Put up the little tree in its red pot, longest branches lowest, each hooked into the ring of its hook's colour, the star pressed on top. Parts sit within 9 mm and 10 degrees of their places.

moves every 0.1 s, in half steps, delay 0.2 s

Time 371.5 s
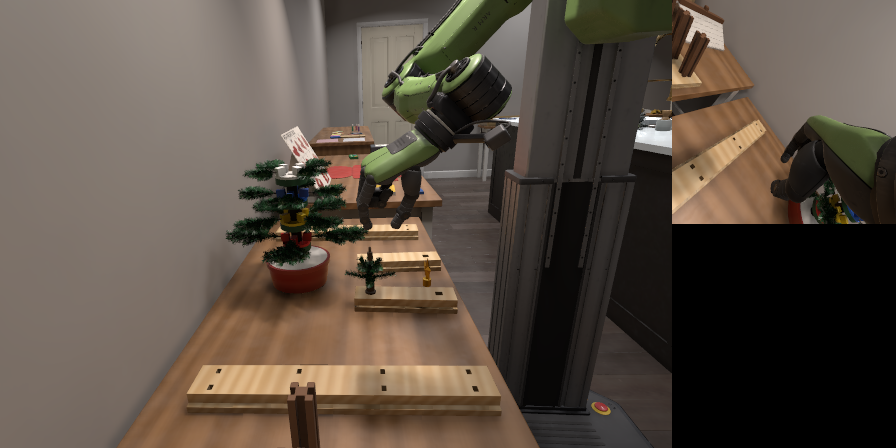C519 R513549385489596525401492485016t515525624i515569625m506544575r490541566e536501451

R503562601513516499500
R502556602513516499500
R502552602514516501500
R498544595513516502500
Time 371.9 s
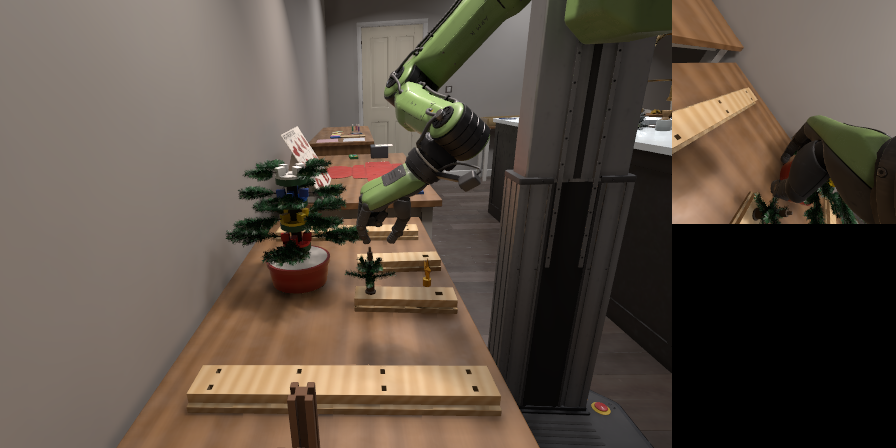C519 R514563406494594535400495496016t515525624i515569625m506544575r490541566e539500463

R493536580513514502500
R492528560510510502500
R491522545508506501500
R496512525506504500500
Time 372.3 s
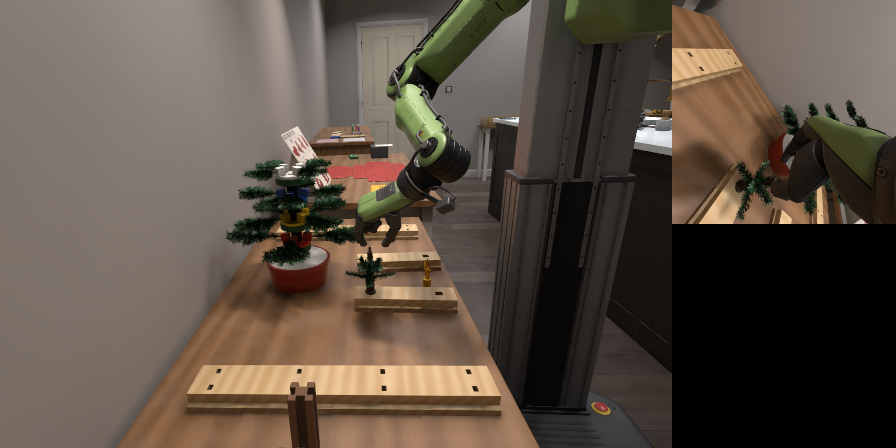C519 R513573426497590544400493507017t515525624i515569625m506544575r490541566e541498471

hold
hold
hold
hold
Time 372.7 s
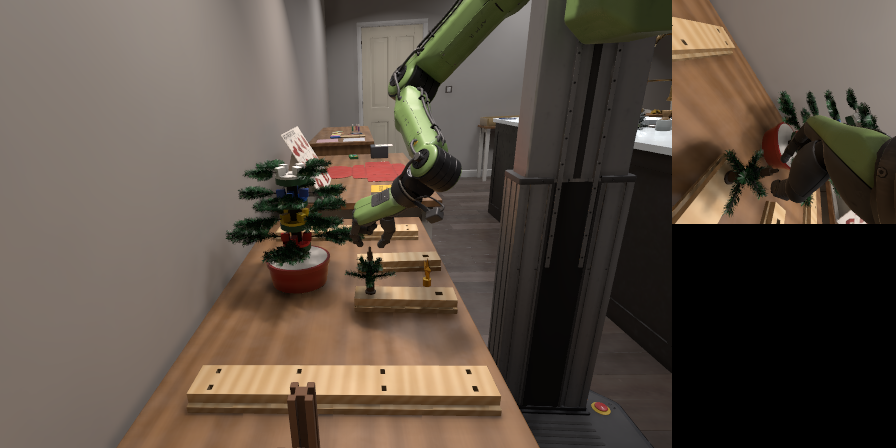C519 R513576433498588548401493510017t515525624i515569625m506544575r490541566e542498472

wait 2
R499516498497500497500
R497532500495500494500
R497536500495500494500
R500530500496500495500
